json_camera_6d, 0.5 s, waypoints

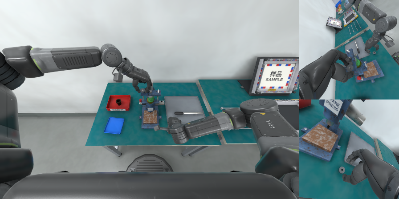R 134 188 666, 0 61 79, 17 -78 60, 44, tips 15 17 124, 24 76 126, 6 76 125, -10 40 66, -21 39 59. L -37 -49 526, 0 61 79, -98 15 -12, 18, tips 14 -30 124, 24 -63 125, 6 -64 125, -10 -42 56, -22 -42 51. Base. Head 0 52. Camera 1444, 0 -61 -79
{"right": {"position": [0.134, 0.188, 0.666], "rotation": [-0.986, -0.134, 0.100, 0.167, -0.782, 0.601], "gripper": 0.044, "thumb": [0.015, 0.017, 0.124], "index": [0.024, 0.076, 0.126], "middle": [0.006, 0.076, 0.125], "ring": [-0.010, 0.040, 0.066], "little": [-0.021, 0.039, 0.059]}, "left": {"position": [-0.037, -0.049, 0.526], "rotation": [0.197, 0.777, -0.598, -0.980, 0.155, -0.121], "gripper": 0.018, "thumb": [0.014, -0.030, 0.124], "index": [0.024, -0.063, 0.125], "middle": [0.006, -0.064, 0.125], "ring": [-0.010, -0.042, 0.056], "little": [-0.022, -0.042, 0.051]}, "base": [0.000, 0.000, 0.000], "head": [-0.001, 0.908]}

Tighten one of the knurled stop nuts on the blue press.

{"right": {"position": [0.134, 0.188, 0.666], "rotation": [-0.986, -0.134, 0.099, 0.167, -0.782, 0.600], "gripper": 0.044, "thumb": [0.015, 0.017, 0.124], "index": [0.024, 0.076, 0.126], "middle": [0.006, 0.076, 0.125], "ring": [-0.010, 0.040, 0.066], "little": [-0.021, 0.039, 0.059]}, "left": {"position": [-0.038, -0.050, 0.527], "rotation": [-0.744, 0.530, -0.406, -0.668, -0.593, 0.450], "gripper": 0.004, "thumb": [0.016, -0.054, 0.115], "index": [0.022, -0.050, 0.121], "middle": [0.005, -0.052, 0.120], "ring": [-0.010, -0.041, 0.057], "little": [-0.021, -0.041, 0.052]}, "base": [0.000, 0.000, 0.000], "head": [-0.002, 0.908]}
